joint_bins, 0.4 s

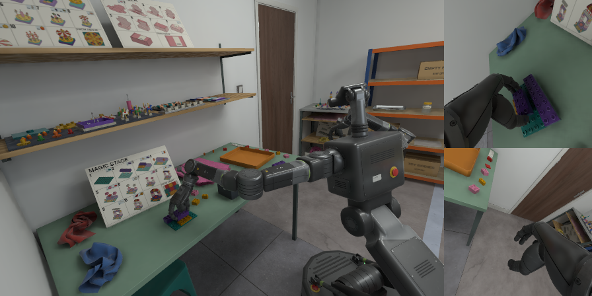R joints 67 69 -28 130 68 -96 47, 449 -300 133, 0 0 -100, 100 0 0, 44, tips 15 17 125, 24 76 125, 6 76 125, -10 40 66, -21 39 60. L joints 97 92 -84 66 53 -90 90, 314 802 43, 0 0 -100, 43 -90 0, 57, tips 14 -10 124, 24 -82 125, 6 -83 125, -10 -43 56, -22 -41 51. Torso joints 150. Base. Camera -554 879 648, 88 -32 -34, -37 -92 -9

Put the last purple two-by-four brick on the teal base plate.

128 128 128 128 128 128 128 117 128 128 128 128 128 128 128 128 128 128 128 128 128 128 128 128 119 129 113 128 129 124 113 129 128 128 128 128 128 128 128 128 128 128 128 128 128 128 128 128 128 128
